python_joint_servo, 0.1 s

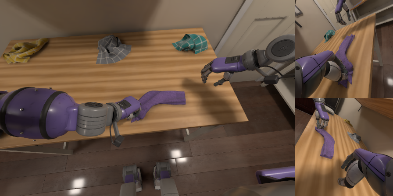R joints 123 83 -123 110 111 -36 -48, 411 -301 877, 0 0 -100, 53 84 0, 29, tips 15 25 124, 21 69 125, 4 69 125, -12 70 121. L joints 90 46 -112 136 12 -58 67, 316 34 816, 2 -1 -100, -70 71 -2, 0, tips 15 -43 125, 21 -55 125, 4 -51 126, -13 -48 122. Torso joints 438. Base. Head -6 63. Camera 146 -6 1301, 45 -4 -89, -10 -100 0
right.servo_j([2.144, 1.445, -2.150, 1.925, 1.941, -0.630, -0.841])
right.gripper.move(0.029)
right.move_thumb(0.015, 0.025, 0.124)
right.move_index(0.021, 0.069, 0.125)
right.move_middle(0.004, 0.069, 0.125)
right.move_ring(-0.012, 0.070, 0.121)
left.servo_j([1.565, 0.802, -1.951, 2.378, 0.213, -1.015, 1.168])
left.gripper.move(0.000)
left.move_thumb(0.015, -0.043, 0.125)
left.move_index(0.021, -0.055, 0.125)
left.move_middle(0.004, -0.051, 0.126)
left.move_ring(-0.013, -0.048, 0.122)
torso.move(0.438)
base.move(0.000, 0.000, 0.000)
head.move(-0.098, 1.100)

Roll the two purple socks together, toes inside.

right.move_middle(0.004, 0.070, 0.125)
left.servo_j([1.571, 0.799, -1.952, 2.372, 0.232, -1.015, 1.163])
left.move_thumb(0.017, -0.065, 0.115)
left.move_index(0.021, -0.045, 0.121)
left.move_middle(0.005, -0.043, 0.122)
left.move_ring(-0.013, -0.047, 0.121)
head.move(-0.098, 1.098)
